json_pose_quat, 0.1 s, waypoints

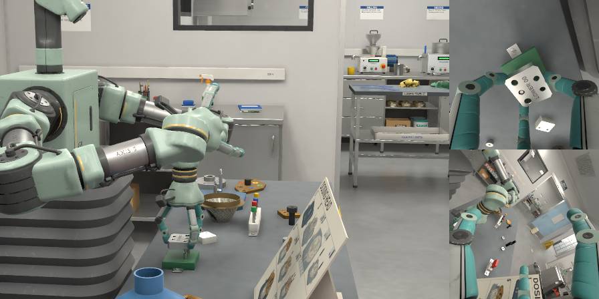R 434 -228 381, 7 100 -7, 93 -4 37, 142, tips 0 -82 147, 71 41 147, -71 41 147. L 347 2 64, -1 -1 -100, -100 0 1, 63, tips 0 42 146, 33 -19 146, -33 -20 146. Base. Camera 598 -1618 600, -9 98 -19, 100 9 0
{"right": {"position": [0.434, -0.228, 0.381], "rotation": [0.363, -0.429, -0.592, -0.578], "gripper": 0.142, "thumb": [0.000, -0.082, 0.147], "index": [0.071, 0.041, 0.147], "middle": [-0.071, 0.041, 0.147]}, "left": {"position": [0.347, 0.002, 0.064], "rotation": [0.005, 0.707, -0.707, -0.001], "gripper": 0.063, "thumb": [0.000, 0.042, 0.146], "index": [0.033, -0.019, 0.146], "middle": [-0.033, -0.020, 0.146]}, "base": [0.000, 0.000, 0.000]}

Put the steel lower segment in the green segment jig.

{"right": {"position": [0.435, -0.228, 0.381]}, "left": {"position": [0.348, 0.002, 0.047], "rotation": [0.006, 0.709, -0.705, -0.001], "gripper": 0.048, "thumb": [0.000, 0.019, 0.140], "index": [0.007, -0.004, 0.135], "middle": [-0.008, -0.003, 0.135]}}
